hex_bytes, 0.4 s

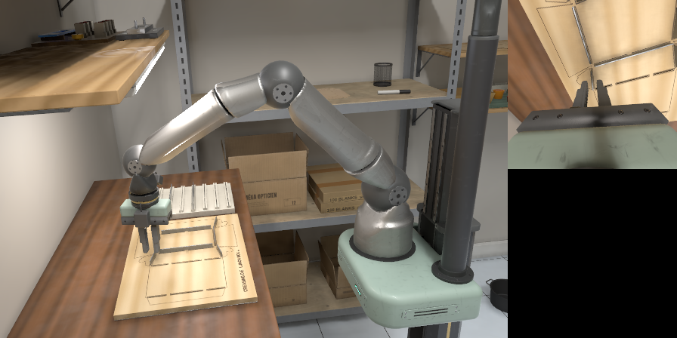R -279 563 950, -1 100 -1, 100 1 -6, 16. Base. Camera 1515, -2 36 93, 100 5 0

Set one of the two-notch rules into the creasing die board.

A057C96CA7FD80B7BADA6800800800
